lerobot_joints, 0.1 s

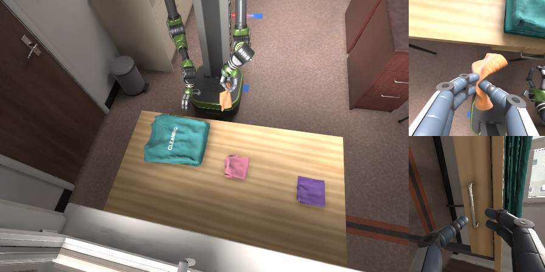R joints -27 -1 85 -18 -54 33, 607 -54 733, 96 0 -28, 28 0 96, 30, tips 0 -24 145, 12 23 146, -12 23 146. L joints 11 17 114 48 -115 100, 566 236 942, 28 0 -96, 0 -100 0, 0, tips 0 11 145, 12 -4 147, -12 -4 147. Torso joints 568. Base. Camera 1382 398 2022, -41 -20 -89, -22 97 -11
{"right_j1.pos": -26.8, "right_j2.pos": -0.8, "right_j3.pos": 85.2, "right_j4.pos": -17.9, "right_j5.pos": -54.5, "right_j6.pos": 33.4, "right_grip.pos": 24, "right_thumb_x.pos": 0.0, "right_thumb_y.pos": -24.2, "right_thumb_z.pos": 145.3, "right_index_x.pos": 11.5, "right_index_y.pos": 22.5, "right_index_z.pos": 146.2, "right_middle_x.pos": -11.5, "right_middle_y.pos": 23.0, "right_middle_z.pos": 146.3, "left_j1.pos": 11.4, "left_j2.pos": 17.1, "left_j3.pos": 113.8, "left_j4.pos": 47.5, "left_j5.pos": -114.8, "left_j6.pos": 100.0, "left_grip.pos": 0, "left_thumb_x.pos": 0.0, "left_thumb_y.pos": 10.7, "left_thumb_z.pos": 145.1, "left_index_x.pos": 11.5, "left_index_y.pos": -4.0, "left_index_z.pos": 147.0, "left_middle_x.pos": -11.5, "left_middle_y.pos": -3.8, "left_middle_z.pos": 146.7, "t1.pos": 568.3, "forward.pos": 0.0, "left.pos": 0.0, "turn_left.pos": 0.0}

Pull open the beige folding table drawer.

{"right_j1.pos": -26.4, "right_j2.pos": 0.0, "right_j3.pos": 83.7, "right_j4.pos": -17.9, "right_j5.pos": -53.7, "right_j6.pos": 33.3, "right_grip.pos": 24, "right_thumb_x.pos": 0.0, "right_thumb_y.pos": -23.8, "right_thumb_z.pos": 144.9, "right_index_x.pos": 11.5, "right_index_y.pos": 22.9, "right_index_z.pos": 146.3, "right_middle_x.pos": -11.5, "right_middle_y.pos": 23.3, "right_middle_z.pos": 146.4, "left_j1.pos": 11.4, "left_j2.pos": 17.1, "left_j3.pos": 113.8, "left_j4.pos": 47.5, "left_j5.pos": -114.7, "left_j6.pos": 100.0, "left_grip.pos": 0, "left_thumb_x.pos": 0.0, "left_thumb_y.pos": -6.3, "left_thumb_z.pos": 137.1, "left_index_x.pos": 11.5, "left_index_y.pos": 10.5, "left_index_z.pos": 139.5, "left_middle_x.pos": -11.5, "left_middle_y.pos": 10.1, "left_middle_z.pos": 139.8, "t1.pos": 568.3, "forward.pos": 0.0, "left.pos": 0.1, "turn_left.pos": 0.0}
